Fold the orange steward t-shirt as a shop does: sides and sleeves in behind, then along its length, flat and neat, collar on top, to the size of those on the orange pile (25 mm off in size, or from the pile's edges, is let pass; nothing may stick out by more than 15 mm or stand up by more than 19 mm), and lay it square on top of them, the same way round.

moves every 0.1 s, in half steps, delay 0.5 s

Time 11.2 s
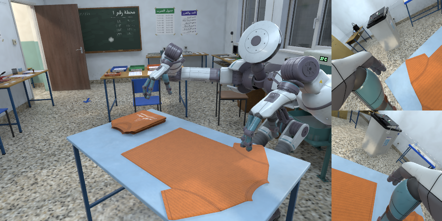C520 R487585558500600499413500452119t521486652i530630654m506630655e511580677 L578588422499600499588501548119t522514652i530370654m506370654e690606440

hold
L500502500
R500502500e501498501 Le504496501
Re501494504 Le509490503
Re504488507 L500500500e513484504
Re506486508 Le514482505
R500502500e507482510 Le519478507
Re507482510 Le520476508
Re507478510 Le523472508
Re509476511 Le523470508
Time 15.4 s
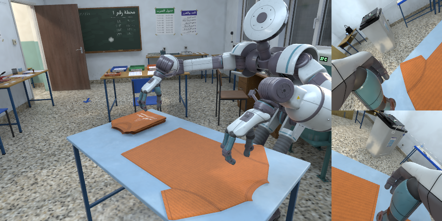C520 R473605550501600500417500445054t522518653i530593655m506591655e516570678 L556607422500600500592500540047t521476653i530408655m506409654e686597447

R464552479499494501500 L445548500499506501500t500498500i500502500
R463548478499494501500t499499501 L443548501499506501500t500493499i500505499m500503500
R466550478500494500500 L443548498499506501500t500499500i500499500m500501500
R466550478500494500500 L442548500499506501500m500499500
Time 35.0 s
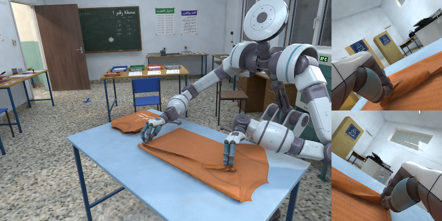C520 R465655551454578457443437447000t521548654i530564655m505559652e544622697 L568651483477583450535555576000t520452653i530438655m506440654e693644480

R497508497497500503500 L494524494
R497510497497500503500 L494522494
R497504497 L497516497499500501500
L499510499
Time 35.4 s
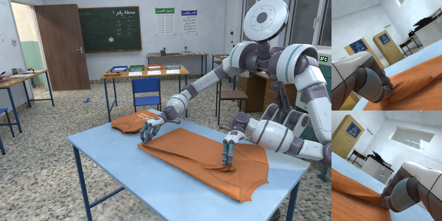C520 R464654550454578457443438446000t521548654i530564655m505559652e543622696 L566650481477583450535555576000t520452653i530438655m506440654e692644480

hold
R500502500 L500502500
hold
hold
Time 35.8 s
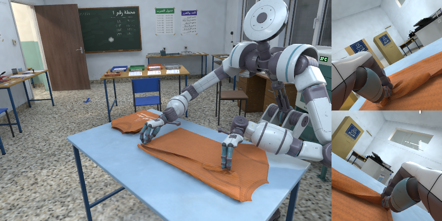C520 R463656549453577456444436447000t521548654i530564655m505559652e544624695 L565655480476582448534557575000t520452653i530438655m506440654e692645481

hold
hold
hold
hold
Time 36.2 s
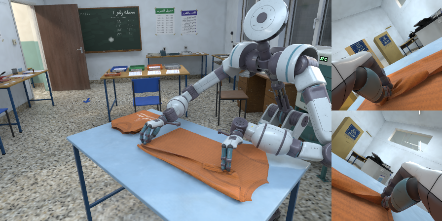C520 R463656549453577456444436447000t521548654i530564655m505559652e545624695 L565655480476582448534557574000t519452653i530438655m506440654e693645481

L499496499e496494493
L497490497500500497500
L494474494501502496500
L491462492501504493500
L487448488501506493500
L483440483501508490500e470476474
L476436479503508489500e465470470
L471438475504510487500e464468468
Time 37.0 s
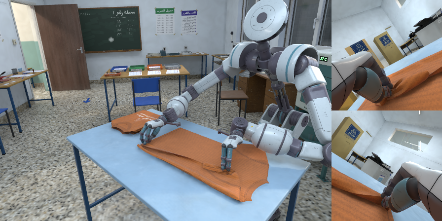C520 R463656549453577456444436447000t521548654i530564655m505559652e545624695 L565654479477582448535557574000t519452653i530438655m506440654e691644479

L470440471504514487500e470466468
L468444467504516487500e474464464
L462448461503518489500e475460465
L458456460504518487500
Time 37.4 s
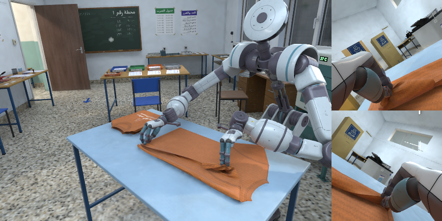C520 R463656549453577456444436447000t521548654i530564655m505559652e545624695 L562643477479584450542554573000t519452653i530438655m506440654e686640475

L455462457505518489500
L455468457505516489500
L461476460505514491500
L468484467504510493500
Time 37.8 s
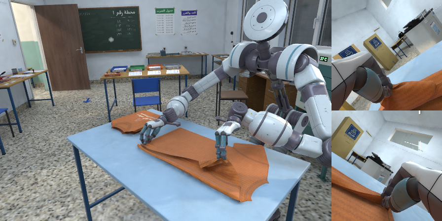C520 R463656549453577456444436447000t521548654i530564655m505559652e545624695 L556632471483587453553548570000t520452653i530438655m506440654e680633468

L478492476503506497500e491482489
L487496488501504499500
L497500497
L504502504
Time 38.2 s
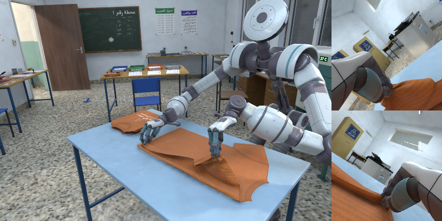C520 R463656549453577456444436447000t521548654i530564655m505559652e545624695 L546624462486590458566540564000t520452653i530439654m506440654e674627464

L512504511499498504500
L517508517497494506500
L526516525496492507500
L530518532496490507500
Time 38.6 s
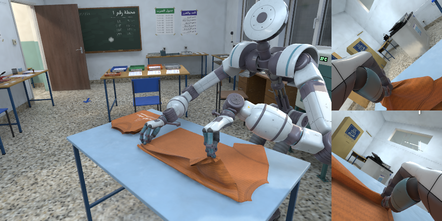C520 R463656549453577456444436447000t521548654i530564655m505559652e545624695 L543623459487591460569538562000t520450653i530442653m505439654e673624462

L535524536496488507500
L535528536495486509500
L536534535496486510500e523526519
L535536533496486510500
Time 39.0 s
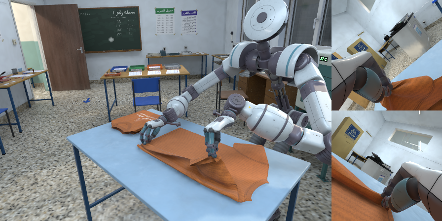C520 R463656549453577456444436447000t521548654i530564655m505559652e545624695 L546625462485590458565541564000t520450653i530442653m505439654e675626463

L533540532496486510500
L532544530496486510500
L529548528496488510500
L525548524496488510500e522526526
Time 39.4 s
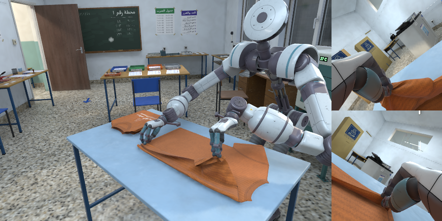C520 R463656549453577456444436447000t521548654i530564655m505559652e545624695 L553629468483588455558546567000t520450653i530442653m505439654e680632468

L522550521497490509500e522522524
L520552519499492510500e523520522
L517552517500492508500e525522524
L514548514500494508500e522518521
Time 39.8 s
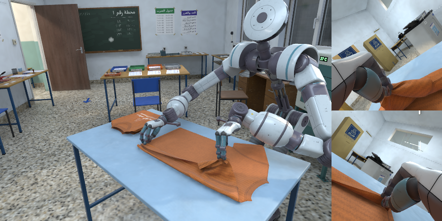C520 R463656549453577456444436447000t521548654i530564655m505559652e545624695 L559637474481585451548552571000t519450653i530442653m505439654e685638473

L512540511500494506500e516514518
L509532508499496504500
L504520504500498503500
L501512501
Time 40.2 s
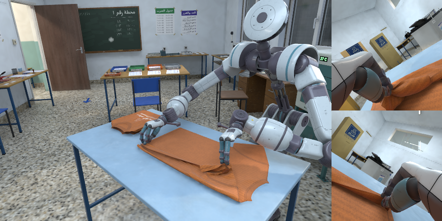C520 R463656549453577456444436447000t521548654i530564655m505559652e545624695 L564648478478583449539556573000t519450653i530442653m505439654e690642477

hold
hold
hold
hold
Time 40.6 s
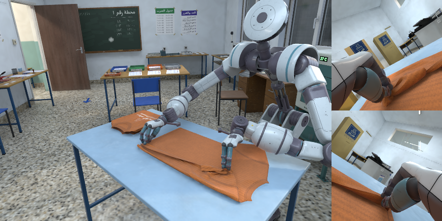C520 R463656549453577456444436447000t521548654i530564655m505559652e545624695 L565654480476582448535557574000t519450653i530442653m505439654e693645480

hold
Rt504537483i498475488m502494496 Lt506468485i498519490m501510494
R500498500501500499500t502519492i499494497m501505500 L500500500503500500500t504485494i499501499m501498498
R500498500504500496500t500497498i500509499m500516501 L500500500506500497500t502506500i500486501m501486500
R499496499507500493500t500488500i500511499m501516502 L500498500508500497500t502514501i500482502m501485500
R499498499508500491500t501485501i500515499m501517502 L499498499508498497500t503517502i500484502m501484501
R499498501508500491500t500489501i500511500m501508501 L500498497508498497500t501510501i500490500m500492501
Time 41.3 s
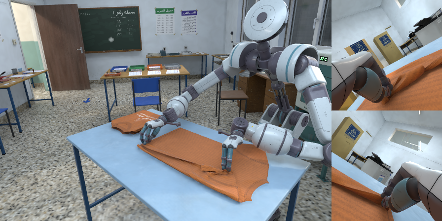C520 R463656549453577456444436447000t521548654i530564655m505560652e545624695 L566655480476582448535557574000t519450653i530442654m504439654e693645480

R501498501508500491500t500497500i500504500m500503500 L500498497508500494500t500503500
R500496500507500493500 L499496499508500494500m500501500
R500498500506500494500 L499496499506500497500m500501500
R499498501504500496500m500499500 L499498499504500499500
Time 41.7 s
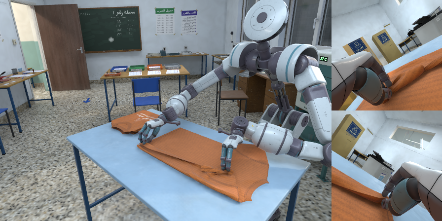C520 R463655549456580459442440445017t521539653i530575654m506577654e541620695 L566655480478585452535553577017t521461653i530424656m506423654e692645481

hold
R500498500
hold
hold
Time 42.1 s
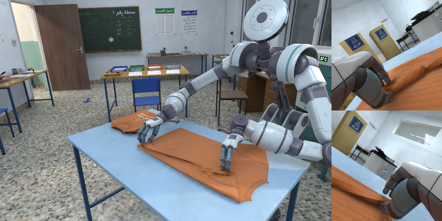C520 R464655549460584463439446442023t521536653i530580654m506580654e538616695 L565655480480588456536548580023t521464653i530421655m506420654e691645480

R499500499501500499500t500496500i500504500m500504500 L499498501503500500500t500503500i500496500m500496500
R501498496503500497500t500493500i500507500m500508500 L496498499504500499500t500507500i500493500m500493500
R503496491507500493500m500507500 L490496496508498497500m500493500
R507496487511500486500 L483494495514496494500i500496500
R507494484515500481500e461452474 L477492495521496493500
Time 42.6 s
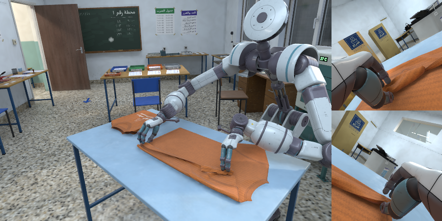C520 R464655550461585464438447442023t521536653i530580654m506579654e538615694 L565655480481588457537547580023t521464653i530421655m506421655e691645480

R510494481521500478500 L473492493527496490500e452502501
R510494481522500477500 L474492492528494488500
R511492480524500475500 L476492493528494488500
R508498483522500474500 L482498496528494488500
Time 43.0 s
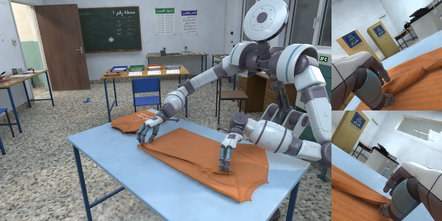C520 R464655548465588468436452440036t521530653i530586654m506587654e535611692 L564654480483591462537541583037t521470653i530414655m506413655e688645481

R507496484524498475500 L483496495529496490500
R505498486522498477500 L487500496527496490500
R504498487522500477500 L490502496525496491500
R505502489521500478500 L492504500523496494500
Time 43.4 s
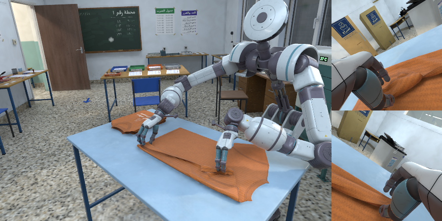C520 R467654545479596481430472434037t521529653i530586654m506587654e527602685 L559653479491597479536522591037t521471653i530413655m506413655e678646482

R500508489519500480500e483478451 L485510505523496494500
R489510503496500504500e504506513 L494508500499500499500 B500500500
Re511512532
hold
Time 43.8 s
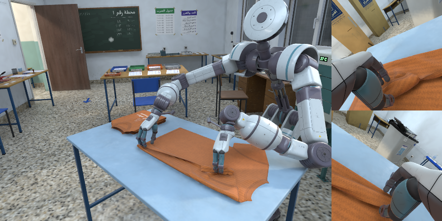C520 R470653542497600497428496431037t521529653i530586654m506587654e522596675 L559653478500600499533501594037t521471653i530413655m506413655e672647483

hold
hold
L497504497e501494493
Le502486483
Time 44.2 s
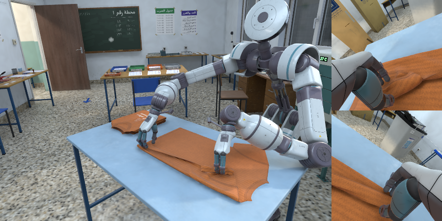C520 R470655543498600498428497431037t521529653i530587654m506587654e522596674 L559653478500600499533501594037t521471653i530413655m506413655e672647483

Le504478476
Le504480479
hold
hold
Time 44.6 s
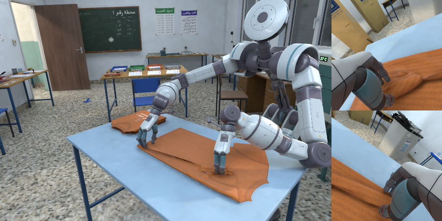C520 R470654542497600497428496431037t521529653i530587654m506587654e522596674 L558653478500600499534501594037t521471653i530413655m506413655e672647483

hold
hold
L500500500e501492490
Le505470469
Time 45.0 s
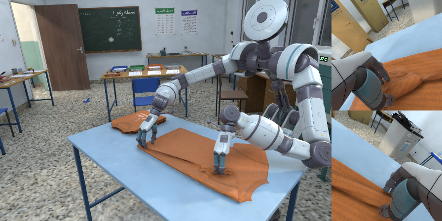C520 R469654542497600497428496431037t521529653i530587654m506587654e522596674 L558653477500600499533501594037t521471653i530413655m506413655e672643479

Le506450450
Le506440442
Le505440443
L501500499e502438446
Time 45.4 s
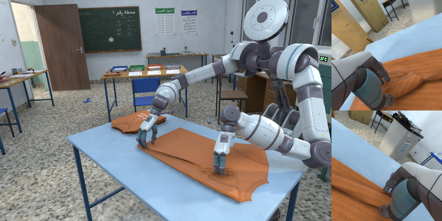C520 R469654542497600497428496431037t521529653i530587654m506587654e522596673 L558654477500600499533501594037t521471653i530413655m506413655e673643479

Le500436450
Le499436455
Le496436458
L501500499e496438460
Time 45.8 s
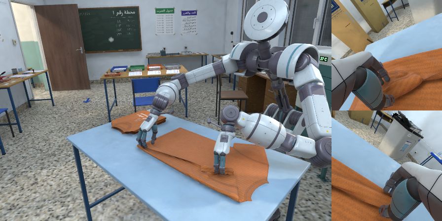C520 R470654542497600497428496431037t521529653i530587654m506587654e522596673 L558654477500600498534502594037t521471653i530413655m506413655e674632468

Le495436462
Le494438466
Le491438469
L501500499501498499500e490438471
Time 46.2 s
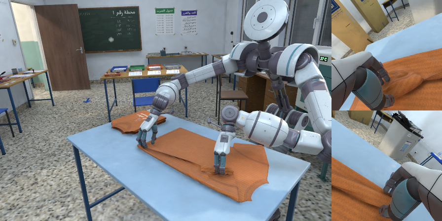C520 R470654542497600497428496431037t521529653i530587654m506587654e522596673 L558654477500600498534502594037t521471653i530413655m506413655e673620459

Le488440475
Le490440476
Le488442478
Le487440479
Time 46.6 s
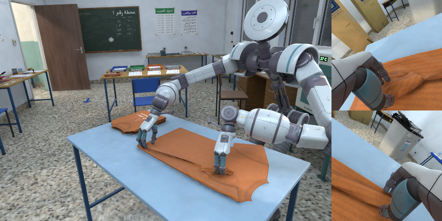C520 R469654542497600497428496431037t521529653i530587654m506587654e522596673 L558654477500600498534502594037t521471653i530413655m506413655e672607452

Le488448483
L500498500
hold
hold
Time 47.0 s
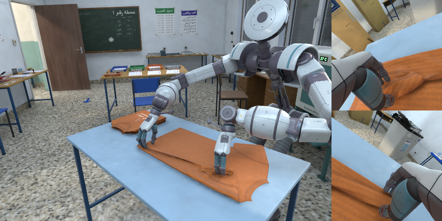C520 R470654542497600497428496431037t521529653i530587654m506587654e522596673 L558654477500600498533502594037t521471653i530413655m506413655e669595447

hold
R500500500501500499500 L499502501503500500500
R499502499504500496500 L496502501506500500500
R500502497508500491500 L494504503510500498500
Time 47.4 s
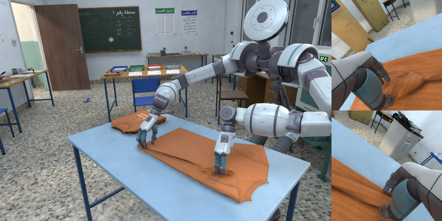C520 R470654542497600497428496431037t521529653i530587654m506587654e522596673 L558654477500600499533501594037t521471653i530413655m506413655e668589445

R501504496511500488500 L492506503514500497500
R500504497512502487500 L490506504515500495500
R500504497512502487500 L490506504515500495500
R500502497510500490500 L492506503511500497500
R501502499507500493500 L496504501507500498500
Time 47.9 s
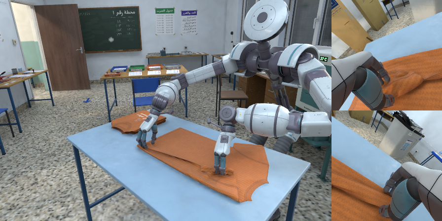C520 R470655542501600501428501431037t521529653i530587654m506587654e521595672 L558654478501600503534497594037t521471653i530413655m506413655e668589445

R504502501504500496500 L499502504504500499500
R507502504 L502500510e496494499
R511502508501500499500 L505500515503500500500
R514504511 L506500520503500500500
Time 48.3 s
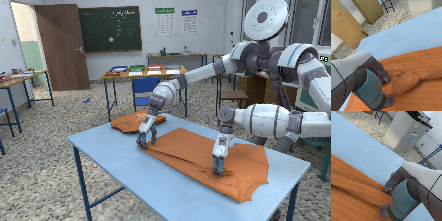C520 R470655542508599507428511432037t521529653i530587654m506587654e520594666 L556655479504599512533487593037t521471653i530413655m506413655e667589446

R517504511503500497500 L509502520
R519504512 L506502520501500499500
R516502512503500497500 L506500520504500499500
R516502512 L506500520
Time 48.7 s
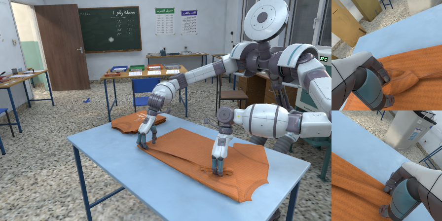C520 R471656542510599510428514432037t521529653i530587654m506587654e520593666 L556656481504599514533485593037t521471653i530413655m506413655e667589445

R516500512e500492514 L507500521
R519500512 L507500521
R516498512 L507500521
R517502511 L506502520
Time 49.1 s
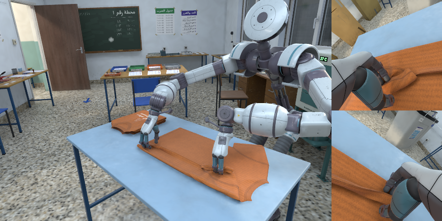C520 R475656545512599511428516432037t521529653i530587654m506587654e520594668 L558656485505599516533483593038t521471653i530413655m506413655e666590446

R512500511 L503500517
R510500507 L502500513
R506500506 L502500507
hold
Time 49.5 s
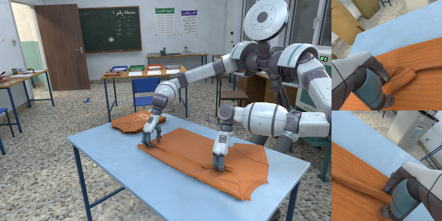C520 R479656547512599511429517432037t521529653i530587654m506587654e521593671 L559656489505598517533483593038t521471653i530413655m506413655e666590446

hold
hold
hold
hold
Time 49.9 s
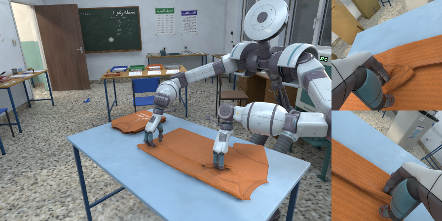C520 R481656549512599511428516432037t521529653i530587654m506587654e521593673 L560656492505598517533483593038t521471653i530413655m506413655e665591447

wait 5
R499498501 L501498501
R497496506 L501494501
R499496513 L501492504
R498496520 L503492508
R498498523 L505494515
R495498526 L503496520
R498500526 L505500521
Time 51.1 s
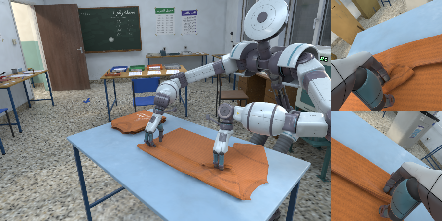C520 R480656549512599511429517432037t521529653i530587654m506587654e521593674 L560655492505598517533482593038t521471653i530413655m506413655e665591447

R498500526 L505502521
R499500524 L507502521
R500500523 L506500523
R502500524 L506500523e492500500
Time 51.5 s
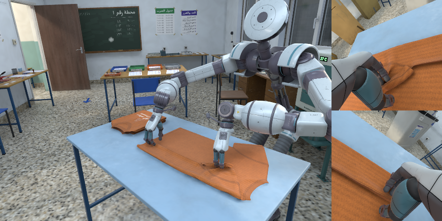C520 R480655554512599511429517432037t521529653i530587654m506587654e522592677 L561654494505598517533482593038t521471653i530413655m506413655e664591447

R503500525 L506500523
R503498525 L506500520
R505496521 L507500518
R506494520e503488523 L507498515
